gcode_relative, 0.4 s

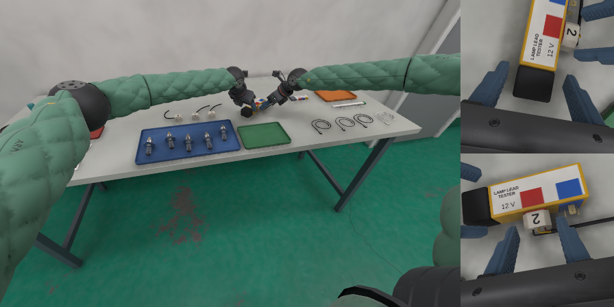R 927 -418 42, 52 38 -76, 59 -80 0, 47. L 928 -327 48, 34 -46 -82, -80 -60 0, 68. Camera 145 -28 502, 71 -19 -68, -26 -97 0

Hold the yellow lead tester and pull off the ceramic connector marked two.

T1 G91 G1 X10.2 Y6.7 Z-13.9 A0.1 B0.2 C0.1 S46.6
T2 G91 G1 X9.0 Y-11.3 Z-23.4
